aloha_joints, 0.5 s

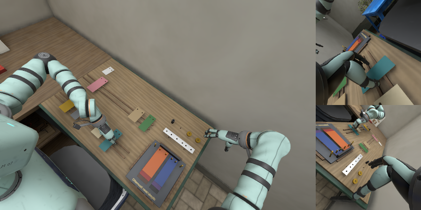R joints 75 69 -46 55 160 -121 -40, 554 -383 1025, 0 0 -100, 0 100 0, 81, tips 13 -10 103, 18 89 104, 3 90 105. L joints 77 53 -80 136 80 -54 28, 297 14 889, 0 -1 -100, 0 100 -1, 35, tips 13 -7 105, 13 -72 105, 5 -36 62. Torso joints 224. Base. Camera 220 -240 1599, 47 24 -85, 61 -79 11
[1.344, 0.925, -1.391, 2.374, 1.390, -0.951, 0.488, 0.43, 0.013, -0.007, 0.105, 0.013, -0.072, 0.105, 0.005, -0.036, 0.062, 1.308, 1.197, -0.808, 0.964, 2.790, -2.116, -0.703, 1.00, 0.013, -0.010, 0.103, 0.018, 0.089, 0.104, 0.003, 0.090, 0.105, 0.224, 0.000, 0.000, 0.000]

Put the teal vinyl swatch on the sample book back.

[1.304, 0.910, -1.407, 2.354, 1.341, -0.942, 0.474, 0.43, 0.013, -0.008, 0.105, 0.013, -0.071, 0.105, 0.005, -0.037, 0.062, 1.308, 1.197, -0.807, 0.964, 2.790, -2.116, -0.703, 1.00, 0.013, -0.010, 0.103, 0.018, 0.089, 0.104, 0.003, 0.090, 0.105, 0.224, 0.000, 0.000, 0.000]
